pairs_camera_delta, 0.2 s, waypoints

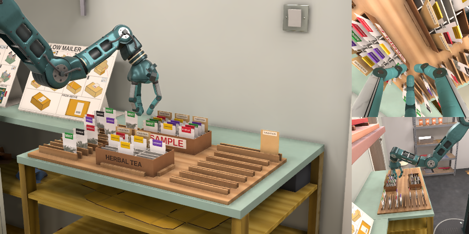R -104 -21 1866, 0 98 21, -99 -3 11, 20, tips 0 -18 153, 16 9 152, -16 9 153. Base. Camera 614, -1 -96 -27

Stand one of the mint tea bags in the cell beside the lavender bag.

position x=-27 y=-25 z=+87 rotation rx=+2.0 ry=+0.6 rz=-0.1 grip=+1 thumb thumb_x=+0 thumb_y=+0 thumb_z=+0 index index_x=-1 index_y=-1 index_z=+0 middle middle_x=+1 middle_y=-1 middle_z=+0
